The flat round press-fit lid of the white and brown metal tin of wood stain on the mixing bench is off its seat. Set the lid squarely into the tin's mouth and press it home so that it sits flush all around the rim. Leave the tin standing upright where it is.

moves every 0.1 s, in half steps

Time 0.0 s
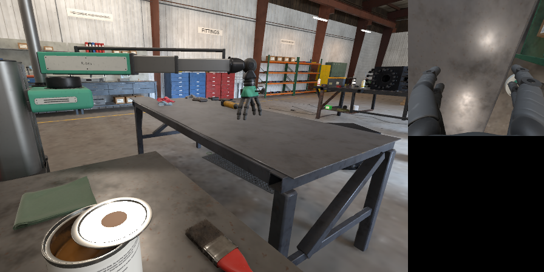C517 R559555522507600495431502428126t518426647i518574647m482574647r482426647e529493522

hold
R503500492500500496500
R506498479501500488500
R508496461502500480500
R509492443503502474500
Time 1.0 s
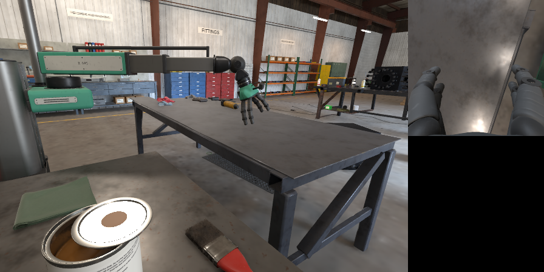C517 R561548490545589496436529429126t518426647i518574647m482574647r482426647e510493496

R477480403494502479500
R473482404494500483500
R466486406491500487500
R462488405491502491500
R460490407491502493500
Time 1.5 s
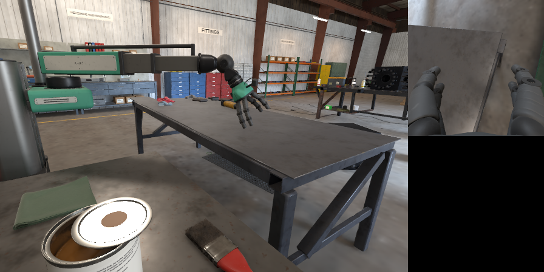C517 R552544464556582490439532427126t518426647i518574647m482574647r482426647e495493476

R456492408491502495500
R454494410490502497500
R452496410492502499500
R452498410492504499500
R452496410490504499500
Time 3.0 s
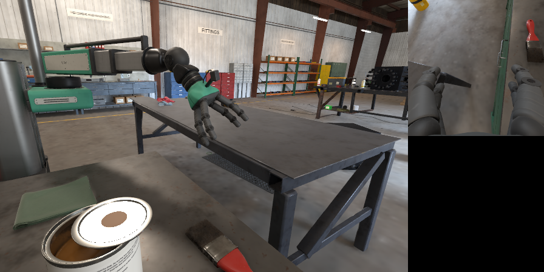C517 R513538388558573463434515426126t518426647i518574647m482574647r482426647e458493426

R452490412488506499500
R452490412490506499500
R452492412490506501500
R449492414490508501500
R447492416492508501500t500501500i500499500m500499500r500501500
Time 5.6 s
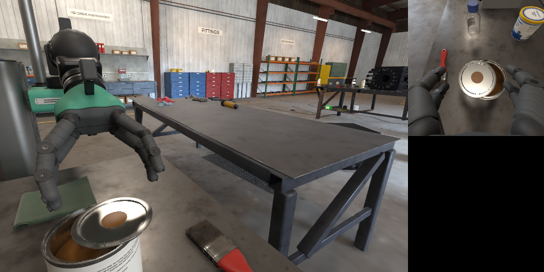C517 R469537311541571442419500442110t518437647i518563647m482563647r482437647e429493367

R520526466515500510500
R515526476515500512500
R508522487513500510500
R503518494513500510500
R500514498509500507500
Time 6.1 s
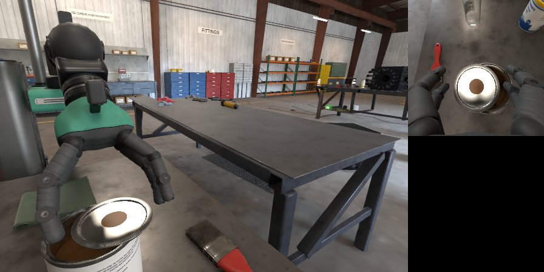C517 R472543306534581452419500442110t518437647i518563647m482563647r482437647e437493356

R502510500507500505500
R502506500
hold
hold
Rt500506500i500495500m500495500r500505500
hold
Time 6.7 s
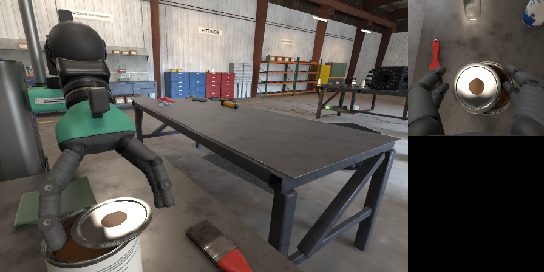C517 R472545306532584455419500442108t518438647i518562647m482562647r482438647e438493354

Rr500505500
Rt500502500i500496500m500496500r500504500
Rm500501500r500501500
Rt500502500m500501500r500500501
Rt500499500i500497500m500495501r500505501
Rt500500501i500496501m500493501r500507501
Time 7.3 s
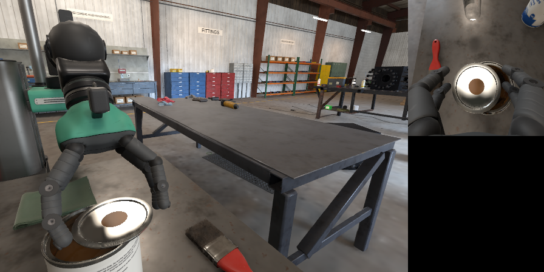C517 R472545306532583455419500442096t518444647i518556647m482560647r482441647e438493354

Rt500501500
Ri500497500m500493500
Rt500501500
Ri500499500m500494501
Rm500494501
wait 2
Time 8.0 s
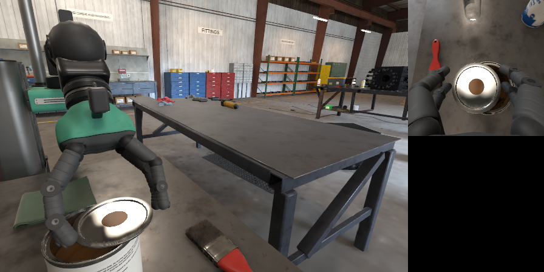C517 R472545306532583455419500442092t518444647i518551647m482559646r482442647e438493354

R498496502496500498500
R498492502494500495500
R496488502491500495500
R494486499491500493500
R491486495491500493500
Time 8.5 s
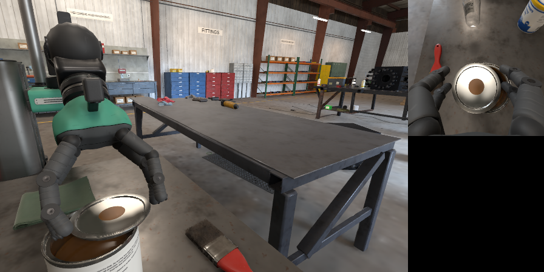C517 R471542306536579450419500442092t518444647i518551647m482559646r482442647e436493357

R483490490493500495500
R481494488
R481498488
R487500490
R493502493
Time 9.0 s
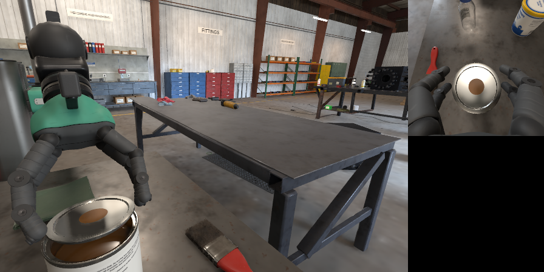C517 R467541303537577448419500442092t518444647i518551647m482559646r482442647e431493356

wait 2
R500500500500500500500
hold
R500502500
R500506498504500502500
R500510498507500505500
R500510498507500505500
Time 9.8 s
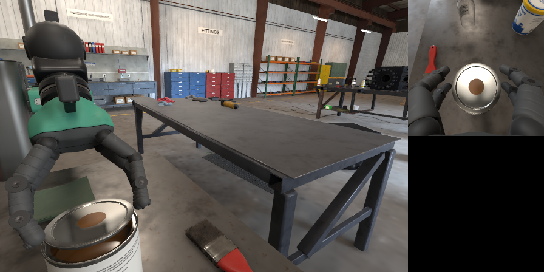C517 R467542302536579450419500442092t518444647i518551647m482559646r482442647e431494354

R500510498507500505500
R500510498506500505500
R500506498504500502500
R500504500504500502500
R500504500
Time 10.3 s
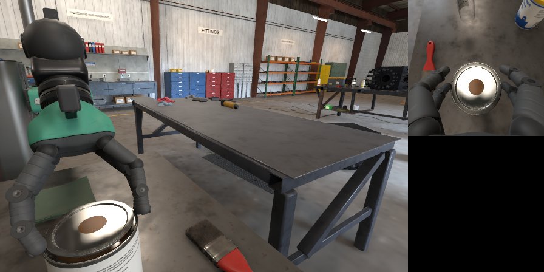C517 R467544302533583454419500442092t518444647i518551647m482558647r482441647e433493351

Rt500498500i500503500m500497501r500504501
Rt500495500i500508500m500502501r500499501
Rt500493499i500511499m500505500r500496500
Ri500509499m500505500r500495500
hold
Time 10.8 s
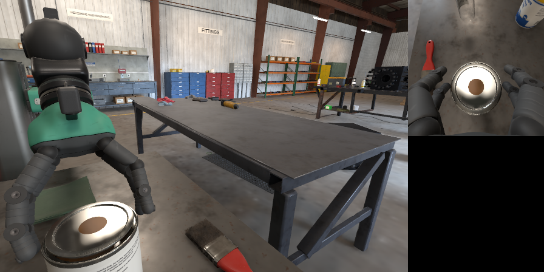C517 R467545302532583455419500442107t518438647i518561647m482562647r482438647e433493351

Rr500498500
hold
hold
R500494502494500497500
R498486504491500493500t500503500i500497500m500497500r500503500
R498482504489500491500t500505501i500495501m500496501r500504501
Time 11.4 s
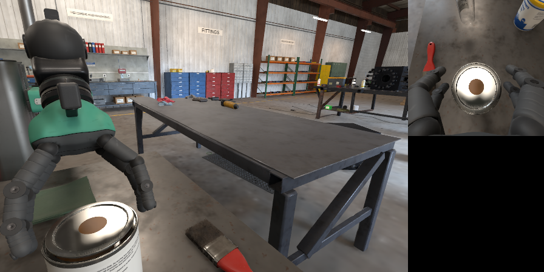C517 R467543303534581452419500442109t518437646i518562647m482563647r482437647e432493353

R498480502487500490500i500495501m500496501r500504501
R500482502489500493500t500506500i500494500m500495500r500505500
R498486502493500495500t500509499i500490499m500491499r500509499
R500494500496500498500i500490499m500491499r500509499
R500500500t500506500i500496500m500490499r500510499
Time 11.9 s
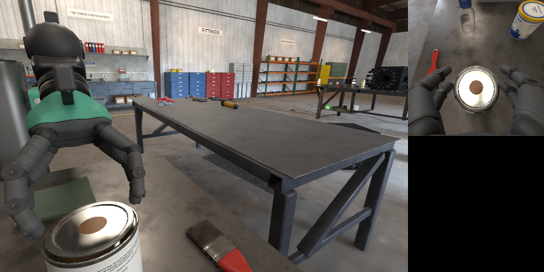C517 R467539303539574445419500442086t518449646i518551646m482553647r482447647e429493357

Rt500505500i500494500m500495500r500504500
Rt500505500m500495500r500505500
Rt500497500i500494500m500495500r500505500
Rt500498500i500494500m500494500r500507500
Ri500499500m500499500r500501500
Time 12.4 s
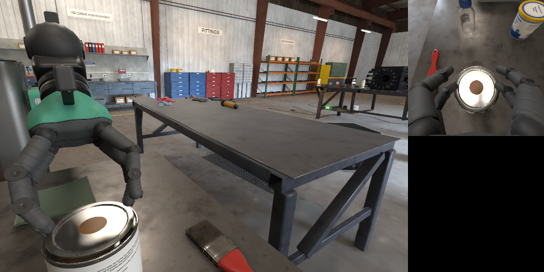C517 R467539303539574446419500442077t518451646i518544646m482544646r482456647e429493357

Rt500504500i500496500m500496500r500504500
R500504500504500502500t500502500i500501500m500501500r500500501
R500510500506500505500t500503500i500502500m500502500r500498500
R502510498506500505500i500503500
R502508498506500503500
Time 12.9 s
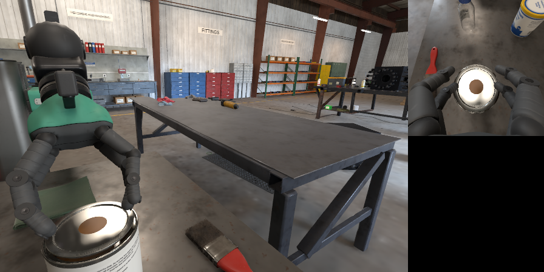C517 R467541303537577448419500442074t518454646i518544646m482544647r482456647e430493356

R500506498504500502500
R500506498504500502500
R500508500504500502500
R500510500504500502500
R500508500504500502500r500501500
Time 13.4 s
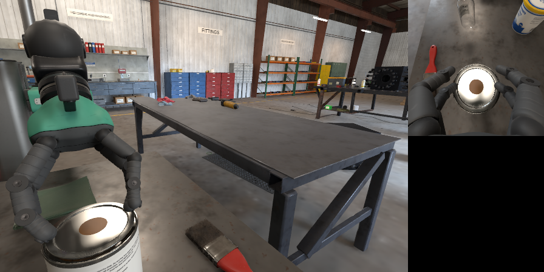C517 R467542303536579450419500442074t518455646i518544646m482544646r482454646e431493354

Rm500501501r500501501
hold
hold
R498500502496500498500
R498492504493500495500t500497500i500504500m500505501r500497501
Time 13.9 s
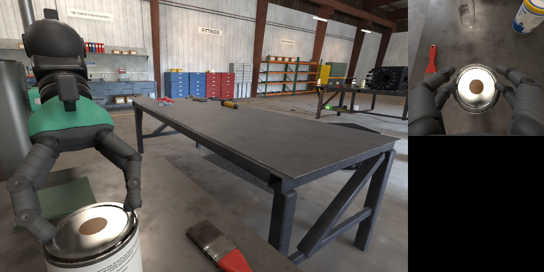C517 R467542303536579450419500442074t518455646i518544646m482545646r482455646e431493354

R493482507487500490500t500490500i500511500m500514501r500489501
R488470515483500488500t500497500i500504500m500506500r500495500
R481468528483500488500t500491500i500509500m500508499r500491499
R473472541483500488500t500497500i500504500m500501499r500497499
R462476552487500490500t500488500i500512500m500510500r500489500
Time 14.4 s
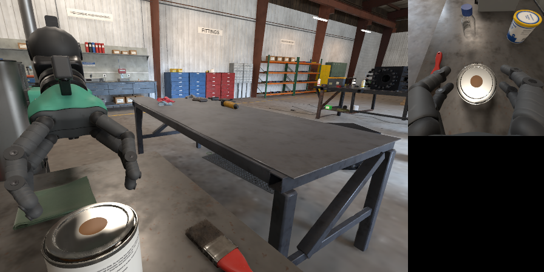C517 R463535308543567440419500442094t518445647i518555647m482555646r482445647e423494366

R455482559493500495500t500483500i500517500m500517500r500483500
R457488560496500498500t500484500i500517500m500517500r500483500
R461494556496500498500
R471498543t500496500
R481500528
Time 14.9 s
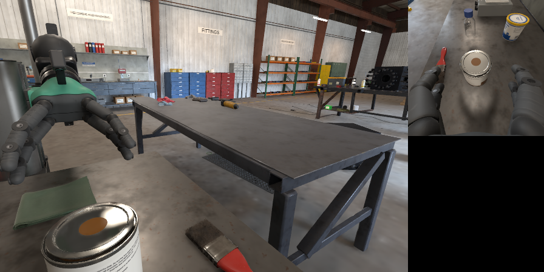C517 R452532323545562436419500442126t518427647i518574647m482574646r482426646e411494383

R490500513
hold
hold
hold
hold
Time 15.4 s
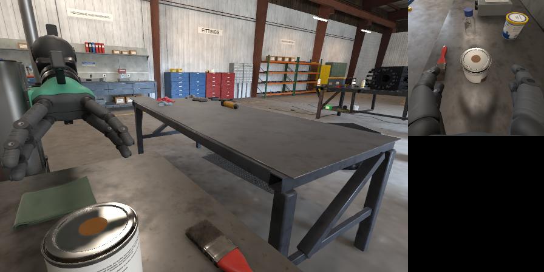C517 R451532325545562436419500442126t518425647i518574647m482574647r482426647e410494385

hold
hold
hold
hold
hold
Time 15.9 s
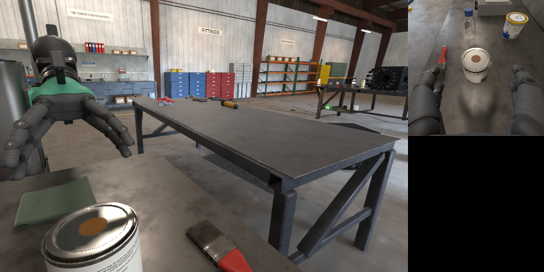C517 R451532325545563436419500442126t518425647i518574647m482574647r482426647e410494385

done
